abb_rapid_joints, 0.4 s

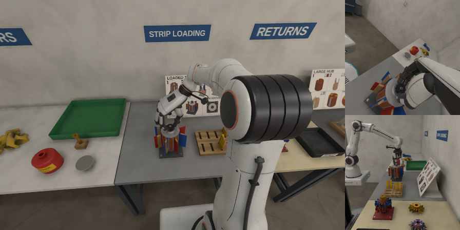R joints 1 14 103 10 91 -143, 518 118 201, -1 -1 -100, -20 98 0, 27, tips 16 39 176, 34 85 177, 9 90 178, -14 58 84, -30 58 76. Torso joints 505. Base. Camera 23 149 756, 72 -6 -69, -9 -100 0
MoveAbsJ [0.8,13.7,102.6,9.8,91.2,-142.5], vmax, fine, tool0;
g_MoveTo 27.2;
Set_thumb [16.0,39.2,176.2];
Set_index [33.7,85.5,177.4];
Set_middle [9.3,89.8,178.3];
Set_ring [-13.7,58.2,84.2];
Set_little [-30.3,58.1,75.9];
Set_torso [505.1];
Set_base [0.0,0.0,0.0];

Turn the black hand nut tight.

MoveAbsJ [1.8,8.1,109.4,18.2,78.7,-127.6], vmax, fine, tool0;
g_MoveTo 10.6;
Set_thumb [28.2,76.2,164.1];
Set_index [30.8,71.9,172.6];
Set_middle [7.5,69.6,170.2];
Set_ring [-14.8,60.7,79.7];
Set_little [-30.4,59.5,71.9];
Set_base [0.0,0.1,0.0];
